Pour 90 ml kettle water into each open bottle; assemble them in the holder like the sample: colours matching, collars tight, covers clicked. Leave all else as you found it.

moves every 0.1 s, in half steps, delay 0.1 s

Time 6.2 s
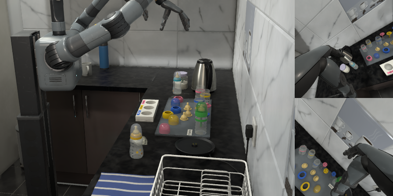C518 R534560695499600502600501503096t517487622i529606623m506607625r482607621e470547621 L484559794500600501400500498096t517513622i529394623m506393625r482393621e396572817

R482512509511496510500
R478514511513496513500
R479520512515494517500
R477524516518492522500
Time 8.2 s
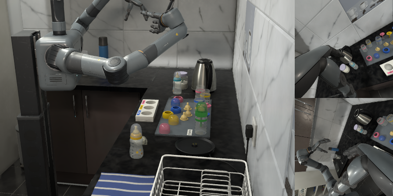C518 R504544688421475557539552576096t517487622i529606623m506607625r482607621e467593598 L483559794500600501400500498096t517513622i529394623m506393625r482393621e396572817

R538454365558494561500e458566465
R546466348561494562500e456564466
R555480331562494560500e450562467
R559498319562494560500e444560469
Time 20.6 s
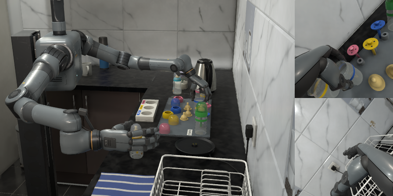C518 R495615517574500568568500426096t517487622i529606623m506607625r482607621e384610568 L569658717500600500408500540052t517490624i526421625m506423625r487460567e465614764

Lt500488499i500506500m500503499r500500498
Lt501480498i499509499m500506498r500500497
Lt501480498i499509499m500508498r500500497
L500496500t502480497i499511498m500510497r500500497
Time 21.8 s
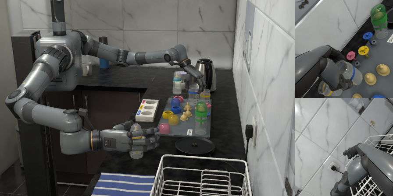C518 R494615517574500568568500426096t517487622i529606623m506607625r482607621e384610568 L556643715501600500416501555048t516488623i526423625m506424624r487459557e460614777

L393510481499540503500
L394510483499540503500
L394510483499538503500
L392510484499538503500
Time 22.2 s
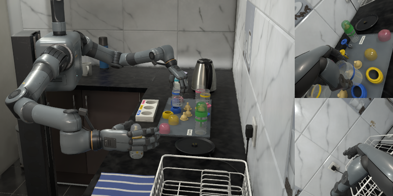C518 R495615517574500568568500426096t517487622i529606623m506607625r482607621e384610568 L533645711501600500435500576048t516488623i526423625m506424624r487458557e450619787

L394510483498540501500
L394512483498540501500
L393512481501540502500
L406514484501534502500
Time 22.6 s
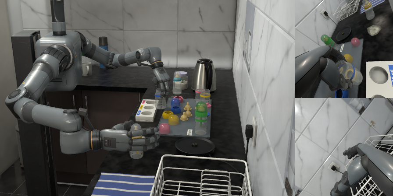C518 R495615517574500568568500426096t517487622i529606623m506607625r482607621e384610568 L510647708501600500459501591048t516488623i526423625m506424624r487458557e442621794

L430520489499526503500
L458520493499516503500
L482512497
hold
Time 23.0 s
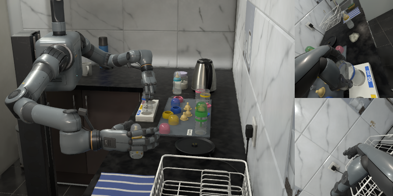C518 R494615517574500568568500426096t517487622i529606623m506607625r482607621e384610568 L497651705500600500475500597048t516488623i526423625m506424624r487458557e438622796

hold
hold
hold
L502502499
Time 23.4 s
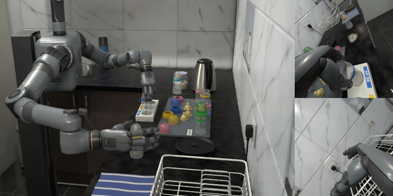C518 R494615517574500568568500426096t517487622i529606623m506607625r482607621e384610568 L497651705500600500475500597048t516488623i526423625m506424624r487458557e438622796

L501506497
L501508497
L500508500
L498506501
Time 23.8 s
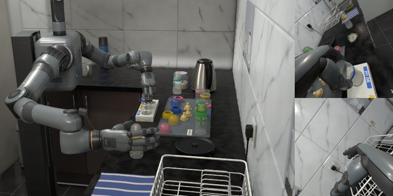C518 R495615517574500568568500426096t517487622i529606623m506607625r482607621e383610568 L498652705500600500475500597048t516488623i526423625m506424624r487458557e438623795

L498508501
L500510500
L500512500
L501512502
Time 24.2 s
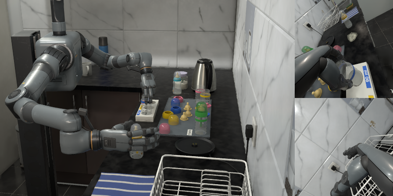C518 R494615517574500568568500426096t517487622i529606623m506607625r482607621e384610568 L497654705500600500475500597048t516488623i526423625m506424624r487458557e437623795

L501512502
L500510500
L498510501
L500512500
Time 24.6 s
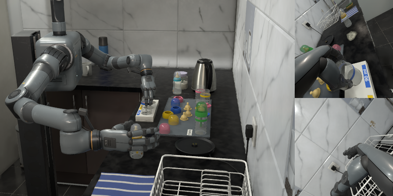C518 R495615517574500568568500426096t517487622i529606623m506607625r482607621e384610568 L498656705500600500475500597048t516488623i526423625m506424624r487458557e436624795

L500508500
hold
L500500500t503480497m500509498r500499500
hold
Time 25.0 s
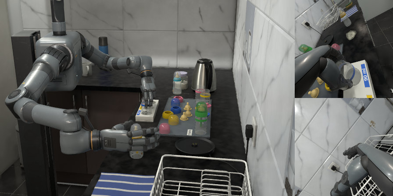C518 R495615517574500568568500426096t517487622i529606623m506607625r482607621e384610568 L498658705500600500475500597048t517488623i526423625m506424624r486458557e436624795

hold
Lt501490499i500505499m500505499
Lt499500500i500501500m500501500r500501500
Lt499501500i500499500m500499500
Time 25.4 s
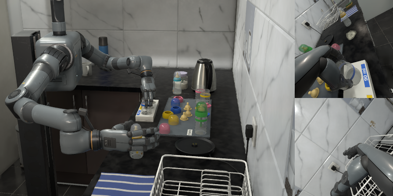C518 R495615517574500568568500426096t517487622i529606623m506607625r482607621e384610568 L498658705500600500475500597049t517488623i526422624m506424624r486457557e436624795

Lt500501500i500498500m500498500
Lt500501500i500498500m500497500
Lt500502500i500497500m500497500
Lt500507500i501492500m500490500r500501504
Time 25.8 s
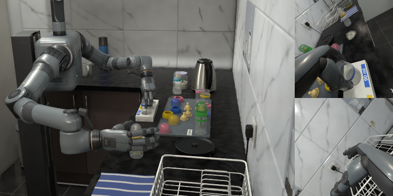C518 R494615517574500568568500426096t517487622i529606623m506607625r482607621e384610568 L498658705500600500475500597053t517491623i527420624m506421625r487458557e436624795

Lt500508500i501489500m500488500r500501505
Lt500505500m500491500r500501505
Lr500501506
Li500499500
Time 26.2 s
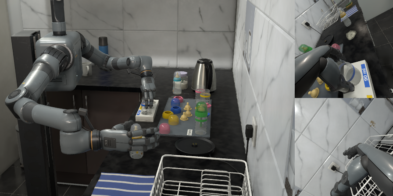C518 R494615517574500568568500426096t517487622i529606623m506607625r482607621e384610568 L498658705500600500475500597072t516498624i528409625m506409625r487460563e436624795

Lr500500503
L500492500
L500480500r500500501
L500462500
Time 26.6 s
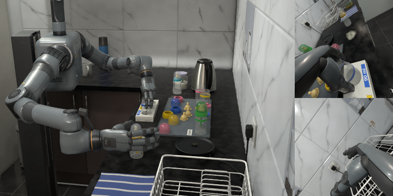C518 R495615517574500568568500426096t517487622i529606623m506607625r482607621e384610568 L498657705500600500475500597072t516498623i528409625m506409625r487460566e437624795

L501448502
L511434507500496500500
L532424514500488500500
L557438524500480500500
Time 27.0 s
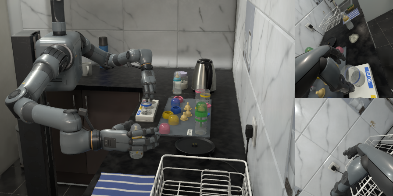C518 R494615517574500568568500426096t517487622i529606623m506607625r482607621e384610568 L501642706500600500471500596072t516498623i528409625m506409625r487460567e441619796

L580472536500472500500
L593496542500466500500
L599504543500466500500
L599506543500466500500
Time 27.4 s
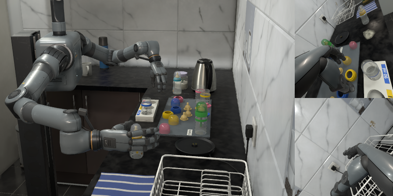C518 R495615517574500568568500426096t517487622i529606623m506607625r482607621e383610568 L517639714500600500453500588072t516498623i528409625m506409625r487460567e446616794

L599508543500464500500
L596508543501464497500
L597508544501464497500
L596508543502464499500
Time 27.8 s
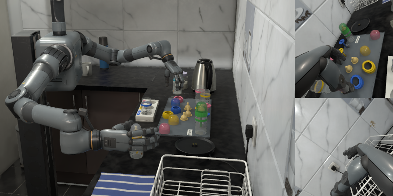C518 R495615517574500568568500426096t517487622i529606623m506607625r482607621e383610568 L538640723500600500432500573072t516498623i528409625m506409625r487460567e452614789

L599508543502464499500
L599508543501466497500
L599510543501466497500
L598510541502464499500
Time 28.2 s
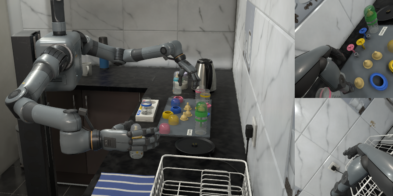C518 R495615517574500568568500426096t517487622i529606623m506607625r482607621e383610568 L559641732499600499415500553072t516498623i528409625m506409625r487460567e460611780

L598510541502464499500
L585512535501470497500
L563518527502478496500
L536518518503486498500
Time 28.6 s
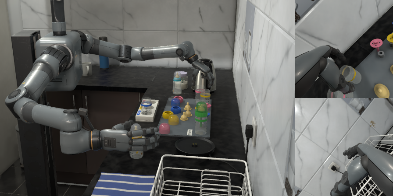C518 R495615517574500568568500426096t517487622i529606623m506607625r482607621e383610568 L580644741499600499404500530072t516498624i528409625m506409625r487460567e469603766

L514510508
L504502502501498497500
hold
hold
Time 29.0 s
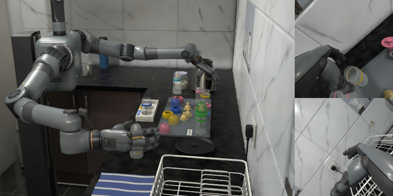C518 R494615517574500568568500426096t517487622i529606623m506607625r482607621e383610568 L582645742500600500404500527072t516498624i528409625m506409625r487460567e470602763

L497522495
L495542491
L497550495
L498546501
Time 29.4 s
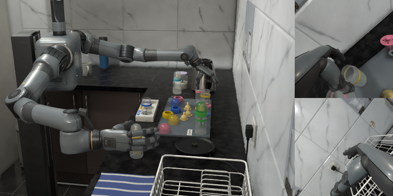C518 R495615517574500568568500426096t517487622i529606623m506607625r482607621e384610568 L581651741500600500404500527072t516498624i528409625m506409625r487460567e470605762

L498534501
L499522498
L500508500
hold
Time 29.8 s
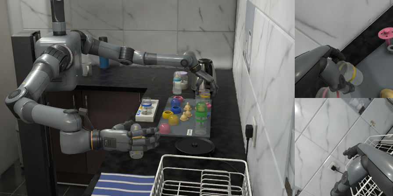C518 R495615517574500568568500426096t517487622i529606623m506607625r482607621e384610568 L581658741500600500404500527072t516498624i528409625m506409625r487460567e469607761

hold
hold
Lt500495500i499506500m500505500
hold
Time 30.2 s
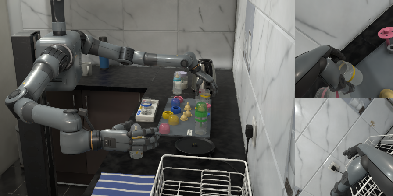C518 R495615517574500568568500426096t517487622i529606623m506607625r482607621e384610568 L581658741500600500404500527072t516498624i528409625m506409625r487460567e469607761

L500500500t500495500i499505500m500505500
Lt500495500i499505500m500505500
Lt500495500i499505500m500505500
Lt500495500i500505500m500505500
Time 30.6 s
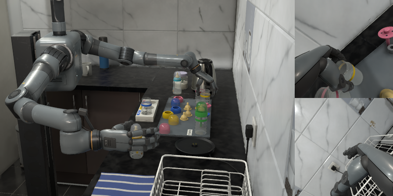C518 R495615517574500568568500426096t517487622i529606623m506607625r482607621e384610568 L581658741500600500404500527058t517491624i527417625m506416625r487460567e469607761

Lt500496500i500505500m500505500
Lt500496500i500505500m500505500
Lt500501500i500499500m500505500
Lt500499500i500501500m500501500
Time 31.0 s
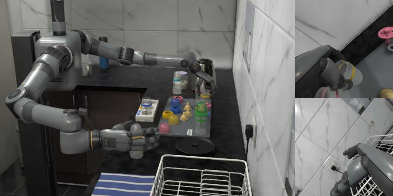C518 R495615517574500568568500426096t517487622i529606623m506607625r482607621e384610568 L581658741500600500404500527051t516489624i526421625m506422625r487460567e469607761

Lt501491500i500504500m500503499r500500499
Lt501483498i499508499m500505498r500500497
Lt501480498i499509499m500508498
Lr500500497
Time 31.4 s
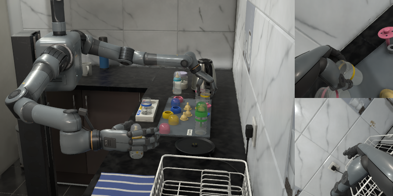C518 R495615517574500568568500426096t517487622i529606623m506607625r482607621e384610568 L581658741500600500404500527048t516487624i526422625m506422624r487460565e469607761

L500496500t502480497i499511499m500510498r500500497
L500488500t502481497r500500497
L498470501r500500497
L496452500500502500500
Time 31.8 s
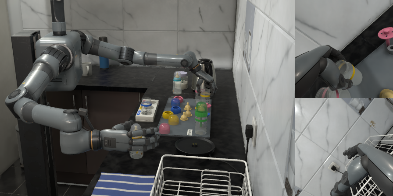C518 R495615517574500568568500426096t517487622i529606623m506607625r482607621e384610568 L581656741500600500404500527048t516487624i526422625m506423625r487460561e469606762

L479442496500506500500r500499497e491490543
L450440491500514500500
L421458489500522500500
L404482488498526501500r500499499
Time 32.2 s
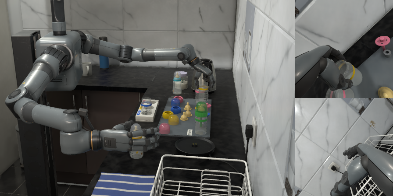C518 R495615517574500568568500426096t517487622i529606623m506607625r482607621e384610568 L574644740501600501406501534048t516487624i526422625m506423625r487459558e464608775

L397500485499528503500
L396506483499528503500
L397508480498528501500
L395508482498530501500
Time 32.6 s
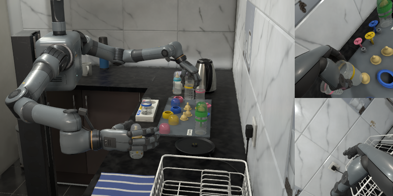C518 R495615517574500568568500426096t517487622i529606623m506607625r482607621e384610568 L552644736501600500414501552048t516487624i526422625m506423625r487458557e451615789

L395508482499530503500
L396508483499530503500
L396508483499528503500
L396508483499528503500
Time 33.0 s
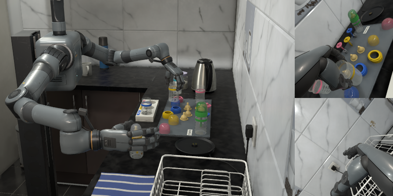C518 R495615517574500568568500426096t517487622i529606623m506607625r482607621e384610568 L527646732501600500429500571048t516487624i526422625m506423625r487458557e438617799

L398508482498530501500e446494538
L398508482498530501500
L409512485499524503500
L434518488499518503500
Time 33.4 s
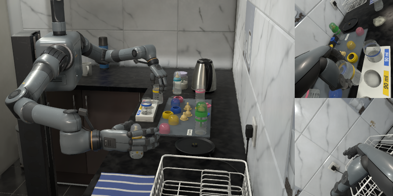C518 R494615517574500568568500426096t517487622i529606623m506607625r482607621e384610568 L508647728501600500444501583048t516487624i526422625m506423625r487458557e427616806

L461518493499512503500
hold
L497502499
L500500500500500500500
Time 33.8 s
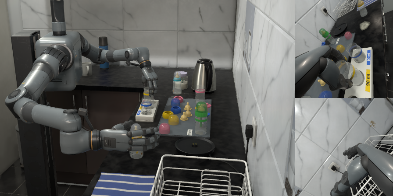C518 R495615517574500568568500426096t517487622i529606623m506607625r482607621e384610568 L501650727500600500450500586048t516487624i526422625m506423625r487458557e424616807

hold
hold
L500502500
L500506500
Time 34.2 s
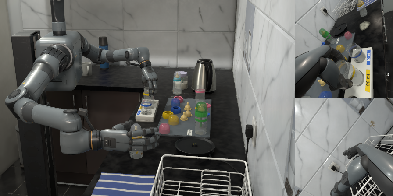C518 R494615517574500568568500426096t517487622i529606623m506607625r482607621e384610568 L500650727500600500450500586048t516487624i526422625m506423625r487458557e424616807

L499510498
L499510498
L499508498t503480497r500499499
L500508500
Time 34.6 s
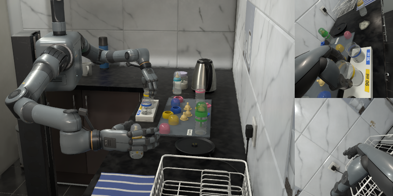C518 R494615517574500568568500426096t517487622i529606623m506607625r482607621e384610568 L500652727500600500450500586048t516487624i526422625m506423625r487458557e423617807

L500508500
L500510500
L500512500
L498512501
